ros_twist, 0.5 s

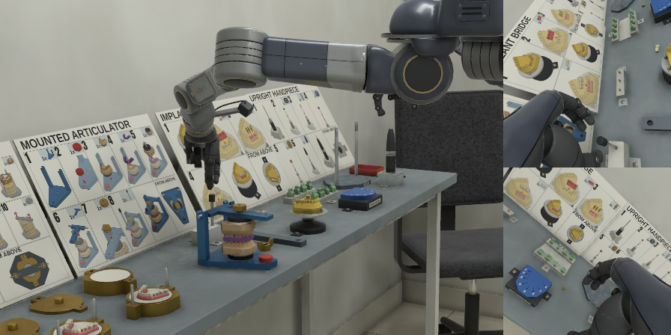R 386 -437 237, 0 0 -100, 100 9 0, 68, tips 15 5 124, 23 88 125, 6 88 125, -10 41 66, -21 40 59. L 607 85 137, 0 -1 -100, -50 86 0, 35, tips 15 -22 125, 24 -72 126, 6 -72 125, -10 -40 66, -21 -39 60. Base. Camera -436 1566 521, 52 -83 -19, -85 -53 -2

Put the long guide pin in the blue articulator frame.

right_twist: {linear: {x: 0.000, y: 0.001, z: 0.000}, angular: {x: 0.00, y: 0.00, z: 0.00}}
right_gripper: {position: 0.069}
right_thumb: {thumb_x: 0.000, thumb_y: 0.000, thumb_z: 0.000}
right_index: {index_x: 0.000, index_y: 0.000, index_z: 0.000}
right_middle: {middle_x: 0.000, middle_y: 0.000, middle_z: 0.000}
right_ring: {ring_x: 0.000, ring_y: 0.000, ring_z: 0.000}
right_little: {little_x: 0.000, little_y: 0.000, little_z: 0.000}
left_twist: {linear: {x: 0.001, y: 0.001, z: -0.026}, angular: {x: 0.00, y: 0.00, z: 0.00}}
left_gripper: {position: 0.035}
left_thumb: {thumb_x: 0.000, thumb_y: 0.000, thumb_z: 0.000}
left_index: {index_x: 0.000, index_y: 0.000, index_z: 0.000}
left_middle: {middle_x: 0.000, middle_y: 0.000, middle_z: 0.000}
left_ring: {ring_x: 0.000, ring_y: 0.000, ring_z: 0.000}
left_little: {little_x: 0.000, little_y: 0.000, little_z: 0.000}
cmd_vel: {linear: {x: 0.000, y: 0.000}, angular: {z: 0.000}}
